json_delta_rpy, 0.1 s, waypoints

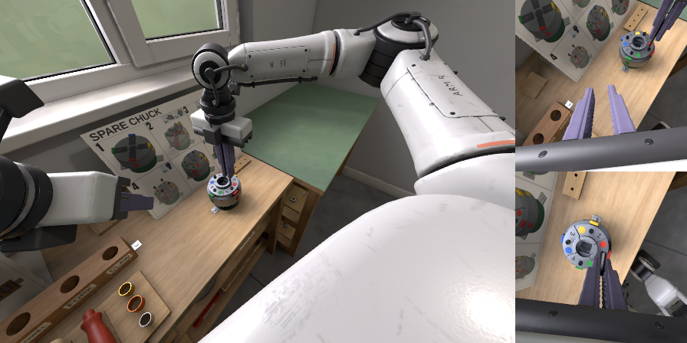R 461 -168 163, 0 2 -100, -86 -51 -1, 5. L 407 35 242, 47 -27 -84, -50 -87 0, 23. Base. Camera 137 -45 505, 58 -40 -71, -56 -83 0

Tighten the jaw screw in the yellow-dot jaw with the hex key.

{"right": {"position": {"x": 6.7, "y": -3.3, "z": 6.4}, "rotation": {"roll": -0.6, "pitch": -0.7, "yaw": 52.4}, "grip": 0.00}, "left": {"position": {"x": 0.3, "y": -0.4, "z": 0.4}, "rotation": {"roll": -0.2, "pitch": 0.3, "yaw": 0.5}}, "base": {"forward": -0.1, "left": 0.0, "turn_left": 0.0}}
